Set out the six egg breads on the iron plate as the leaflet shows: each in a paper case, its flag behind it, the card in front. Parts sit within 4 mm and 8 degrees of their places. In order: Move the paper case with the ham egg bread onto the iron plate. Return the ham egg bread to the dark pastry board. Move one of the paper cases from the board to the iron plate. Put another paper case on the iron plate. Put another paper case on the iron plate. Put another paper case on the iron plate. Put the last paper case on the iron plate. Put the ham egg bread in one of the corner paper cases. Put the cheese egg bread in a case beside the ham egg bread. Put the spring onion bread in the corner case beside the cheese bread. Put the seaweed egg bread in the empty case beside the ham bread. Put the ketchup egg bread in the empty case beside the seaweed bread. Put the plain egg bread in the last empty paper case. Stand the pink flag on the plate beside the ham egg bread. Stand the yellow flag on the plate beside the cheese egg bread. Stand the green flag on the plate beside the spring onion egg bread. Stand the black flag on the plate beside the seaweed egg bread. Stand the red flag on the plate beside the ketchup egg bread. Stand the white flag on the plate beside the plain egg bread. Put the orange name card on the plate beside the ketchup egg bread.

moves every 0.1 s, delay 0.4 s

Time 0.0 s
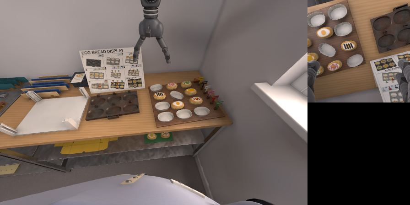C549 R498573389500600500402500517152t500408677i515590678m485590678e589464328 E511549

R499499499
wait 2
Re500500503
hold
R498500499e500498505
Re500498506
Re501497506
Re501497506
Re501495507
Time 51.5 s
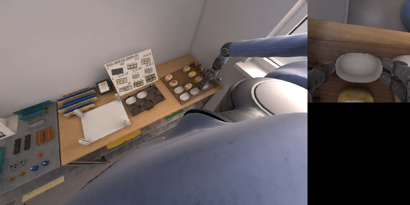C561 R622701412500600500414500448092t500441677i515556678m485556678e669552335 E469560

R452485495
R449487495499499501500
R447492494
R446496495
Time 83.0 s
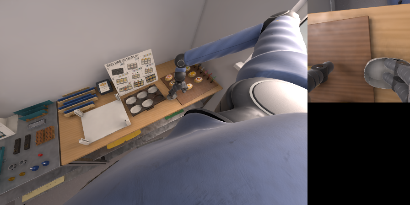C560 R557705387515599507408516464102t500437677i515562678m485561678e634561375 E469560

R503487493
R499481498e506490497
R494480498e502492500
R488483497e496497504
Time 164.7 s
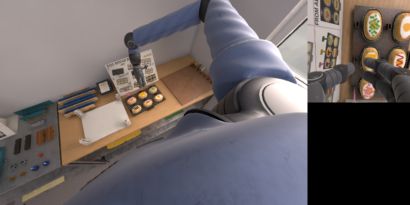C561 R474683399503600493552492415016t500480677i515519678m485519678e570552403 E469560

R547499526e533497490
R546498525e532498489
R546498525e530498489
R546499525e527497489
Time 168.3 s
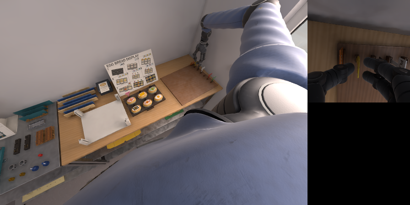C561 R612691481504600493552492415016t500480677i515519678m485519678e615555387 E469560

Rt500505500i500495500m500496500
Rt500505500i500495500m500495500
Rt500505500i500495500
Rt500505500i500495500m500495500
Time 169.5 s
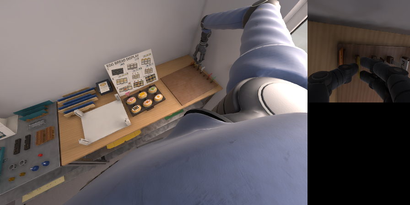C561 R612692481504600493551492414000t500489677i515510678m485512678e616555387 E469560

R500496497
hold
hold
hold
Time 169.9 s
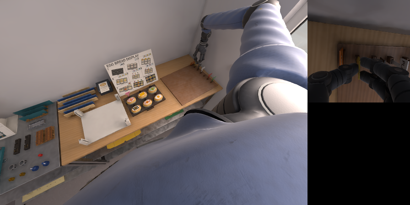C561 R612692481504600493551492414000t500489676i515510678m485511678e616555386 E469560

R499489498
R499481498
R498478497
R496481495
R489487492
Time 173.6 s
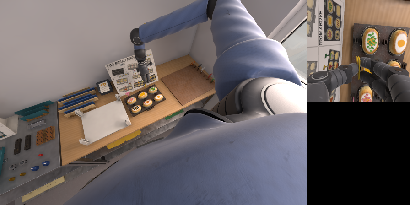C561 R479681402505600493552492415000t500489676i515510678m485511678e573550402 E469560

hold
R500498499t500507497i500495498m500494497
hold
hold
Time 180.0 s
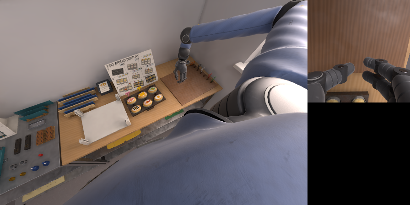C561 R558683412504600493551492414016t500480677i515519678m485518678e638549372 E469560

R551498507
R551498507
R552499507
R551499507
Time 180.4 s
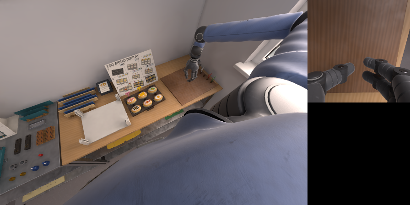C560 R581683417504600493551492414016t500480677i515519678m485518678e651550360 E469560

R551499507
R551499507
R551500507
R551500508500499500500
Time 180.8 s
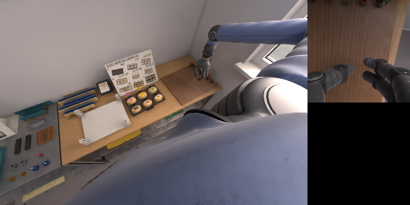C560 R604684421504600493551492414016t500480677i515519678m485518678e660551349 E469560

R548500507
R541500506
R530500503501500499500
R517499501
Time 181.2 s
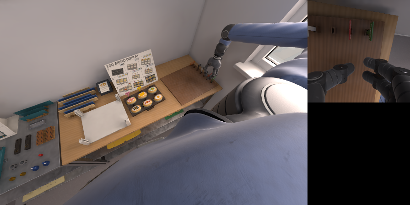C560 R626684425504600493551492415016t500480677i515519678m485518678e665551342 E469560

R507498500
hold
hold
R499507499
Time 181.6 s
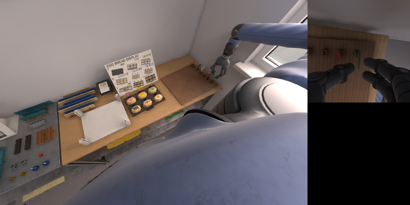C560 R643685427503600493552492415016t500480677i515519678m485518678e667551338 E469560

R500515499
R500516499
R500512499
R500506498
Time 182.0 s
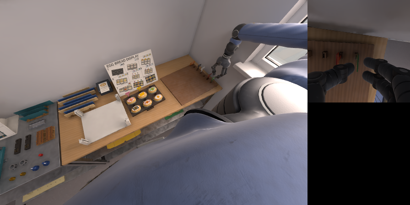C560 R644685428504600493552492415016t500480677i515519678m485518678e667551338 E469560

hold
hold
Rt500505500i500495500m500496500
Rt500506500m500495500
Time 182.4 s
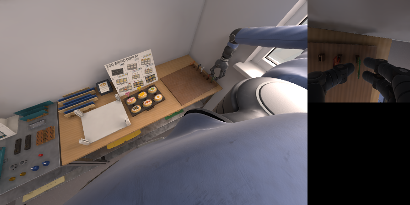C561 R644692428504600493552492415016t500480677i515519678m485518678e665552341 E469560

Ri500495500m500495500
Rt500506500i500494500m500495500
Rt500506500i500494500m500495500
Rt500506500i500494500m500495500
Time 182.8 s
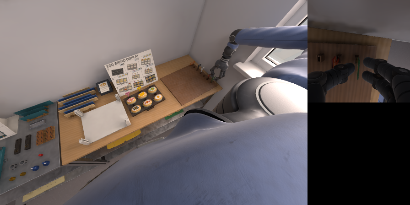C560 R644692428504600493552492415012t500482677i515517678m485517678e665552341 E469560

Rt500501499i500499499m500498499
Rt500504498i500497498m500497498
Rt500507496i500495497m500495497
Rt500509496i500493497m500494497
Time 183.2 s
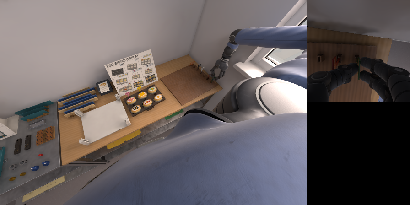C560 R644692428504600493552492415000t500488677i515511679m485512679e665552341 E469560

hold
R499497499m500495498
R499489499
R499482498
R498479498
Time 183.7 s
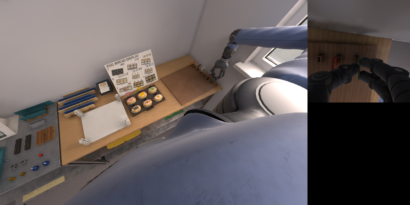C560 R644693428504600493552492415000t500489676i515510678m485511678e665552341 E469560

R495481499
R488488500
R478494502
R466496503
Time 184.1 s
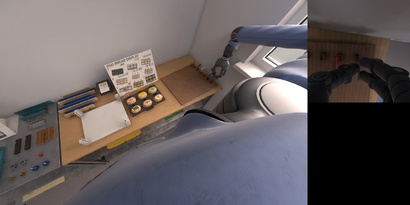C561 R644688428504600494552492415000t500489676i515510678m485511678e666552339 E469560

R456497502
R449497501
R448497499
R447497497
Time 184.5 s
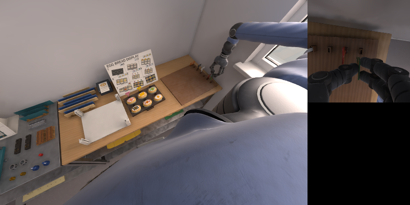C560 R637684429504600494552492415000t500489676i515510678m485511678e666551340 E469560

R447497496
R448497496e481500525
R447497495499499500500e479498525
R447497494e478499525
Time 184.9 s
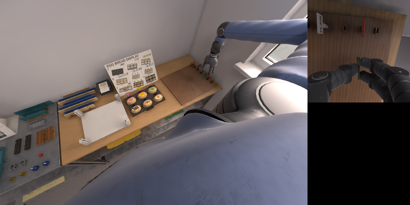C561 R615683429504600494552492415000t500489676i515510678m485511678e661552347 E469560

R448497493
R449497492
R449498492
R448497492
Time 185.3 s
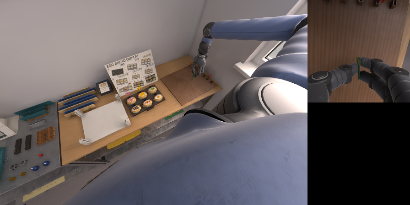C560 R592683428505600493552492415000t500489676i515510678m485511678e653551357 E469560

R448497491
R448498490e471500524
R448498491
R448497491
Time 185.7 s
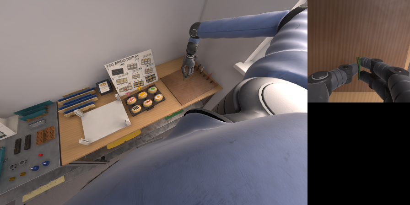C561 R569682425505600493552491415000t500489676i515510678m485511678e644552367 E469560

R449497489500500500500
R449497489
R448497489e464502521
R448498489e463501520
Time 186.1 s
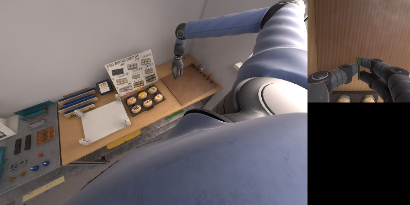C561 R546682421504600493552492415000t500489676i515510678m485511678e631552378 E469560

R448498489e460502520
R449498488
R448497488
R451497488e457498516
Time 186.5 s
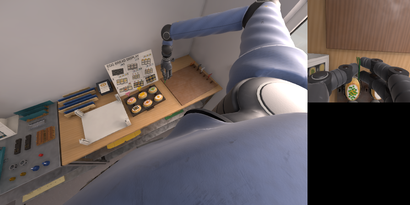C561 R524682416505600493552491415000t500489676i515510678m485511678e616554387 E469560

R454498489e456489515
R464497491e465492511
R476498493
R488498496
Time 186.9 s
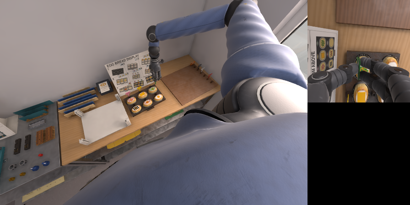C561 R501681412505600493552491415000t500489676i515510678m485511678e598555395 E469560

hold
R500498499
hold
hold
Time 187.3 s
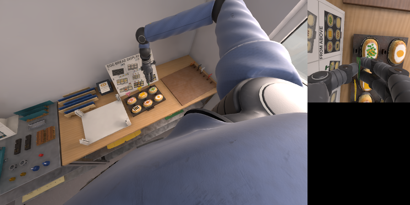C561 R488682409505600493552491415000t500489676i515510678m485511678e583552400 E469560

R502500501
R505501503500501500500
R508502503
R508503503
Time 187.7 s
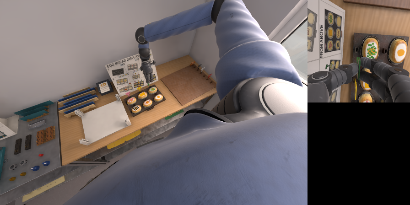C561 R488682409504600493552491415000t500489676i515510678m485511678e582552400 E469560

R506505502
R504505501
R503504501
R501504500
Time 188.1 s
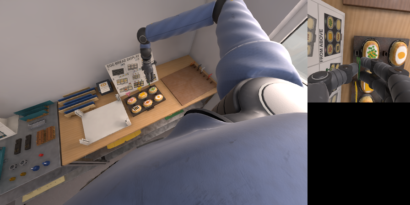C561 R490683410504600492552491415000t500489676i515510678m485511678e584553400 E469560

R500505499
R500506498
R500507498
R500507498
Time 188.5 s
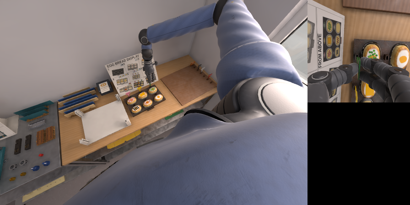C561 R492686412504600492552491415000t500489676i515510678m485511678e585554399 E469560

R500507498
R500506498
hold
hold
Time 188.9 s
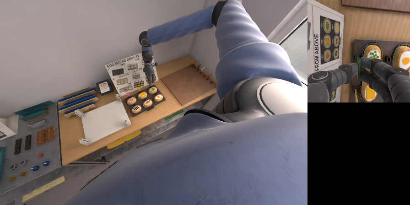C561 R492689411504600492552491415000t500489676i515510678m485511678e584556400 E469560

hold
Rt500504498i500497499m500498499
Rt500499500i500499500m500499500
Rt500498500i500502500m500501500
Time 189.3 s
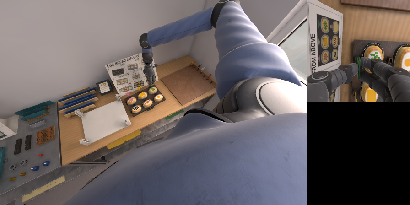C561 R492692411504600492552491415000t500489676i515510678m485511678e584557400 E469560

Rt500497500i500503500m500503500
Rt500497500i500504500m500504500
Rt500495500i500505500m500505500
hold
Rt500497500
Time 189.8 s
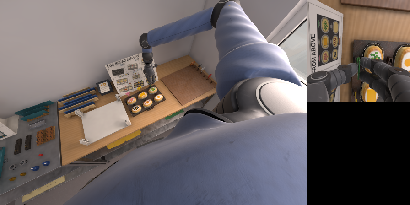C561 R492692411504600492552491415002t500487677i515511678m485512678e584557400 E469560

hold
hold
R500493498
R500483498
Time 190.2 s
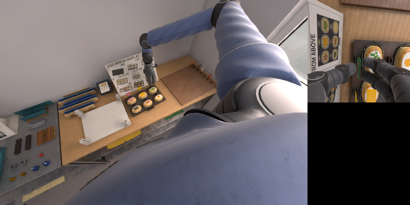C561 R492692411504600492552491415011t500483677i515516678m485516678e584557400 E469560

R503479500t500498500i500502500m500502500
R509482503
R519488507e517491495
R530494512
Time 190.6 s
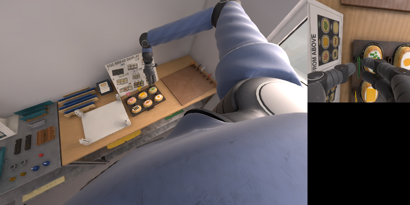C561 R492690411504600492552491415013t500482677i515517678m485517678e585557399 E469560

R540498517
R546499519
R549498521
R549499521501500500500e533497486
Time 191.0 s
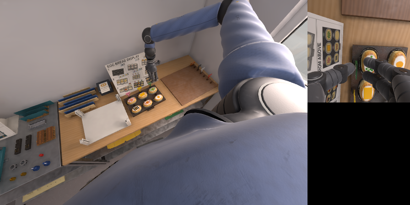C561 R499684414504600493552492415016t500480677i515519678m485519678e590554398 E469560

R550499522e531496485
R550498521e529499485
R549497522e525498486
R550500521
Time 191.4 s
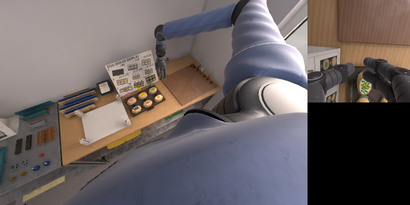C561 R519684423504600492552491415016t500480677i515519678m485519678e604552393 E469560

R549499521
R549498521
R549498521
R549499521e513499491
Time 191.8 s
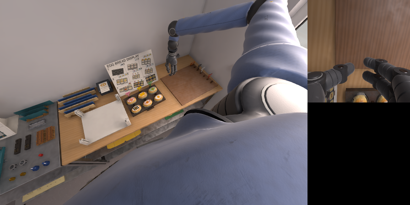C561 R541684434504600493552492415016t500480677i515519678m485519678e618550386 E469560

R550499522e510499492
R549498521e509502492
R549498521e506501494
R549500521e503503497
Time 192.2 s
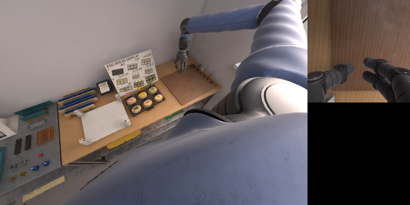C561 R563684444504600493552492415016t500480677i515519678m485519678e627550380 E469560

R549500521501500500500e502504499
R549499521e499503502
R549499521
R547500520
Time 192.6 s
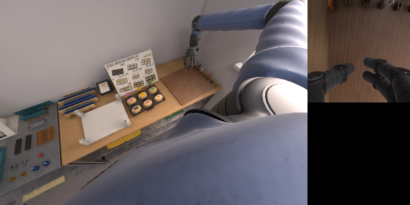C561 R585684455504600493552492415016t500480677i515519678m485519678e632550377 E469560

R541500517
R530499512
R517498506
R507497501
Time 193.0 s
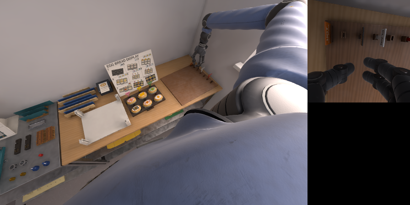C561 R607685465503600493552492415016t500480677i515519678m485519678e633550376 E469560

hold
R499498498
hold
R500503499
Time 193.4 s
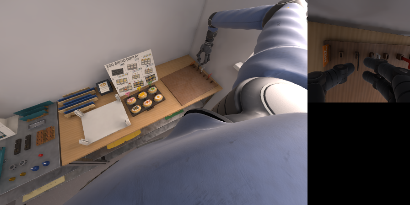C561 R618685470503600493552492415016t500480677i515519678m485519678e631552377 E469560

R500511499
R500515499
R500514498
R500509498
